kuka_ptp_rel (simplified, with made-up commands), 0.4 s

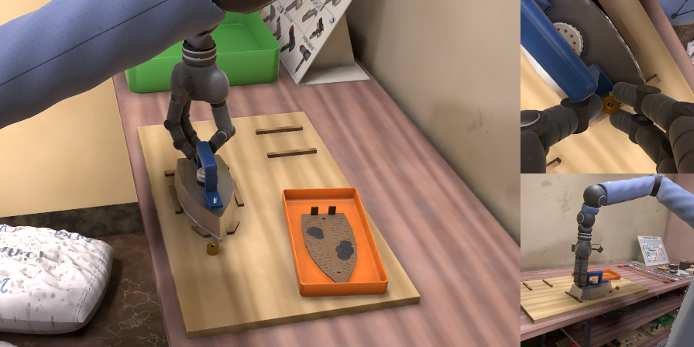R joints 123 24 -111 121 -68 21 54, 613 -24 92, 0 0 -100, -67 74 0, 8, tips 0 -16 177, 15 14 177, -15 13 178. Torso joints 550. Base. Camera 220 -1218 830, 34 78 -53, 93 -38 3

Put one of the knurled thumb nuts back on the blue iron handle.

PTP_REL {A1 0.16, A2 -0.02, A3 -0.23, A4 -0.03, A5 0.30, A6 0.10, A7 -5.96}
GRIP(9.7)
SET_thumb({thumb_x 0.0, thumb_y -10.4, thumb_z 3.2})
SET_index({index_x 0.0, index_y 7.3, index_z 1.8})
SET_middle({middle_x 0.0, middle_y 10.8, middle_z 3.5})
